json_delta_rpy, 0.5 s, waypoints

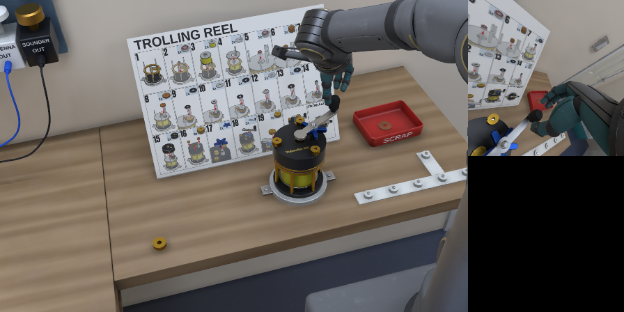R 519 15 1026, 0 0 -100, 67 -74 0, 37, tips 12 14 104, 20 64 105, 6 64 105. Base. Camera -220 350 1658, 70 -13 -70, -23 -97 -6

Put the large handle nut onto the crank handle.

{"arm": {"position": {"x": -0.3, "y": -0.1, "z": 12.3}, "rotation": {"roll": 0.0, "pitch": 0.1, "yaw": 0.0}, "grip": 0.47, "thumb": {"thumb_x": 0.2, "thumb_y": -1.0, "thumb_z": 0.0}, "index": {"index_x": -0.2, "index_y": 0.5, "index_z": -0.1}, "middle": {"middle_x": -0.1, "middle_y": 0.5, "middle_z": -0.1}}, "base": {"forward": 0.0, "left": -0.1, "turn_left": 0.0}}
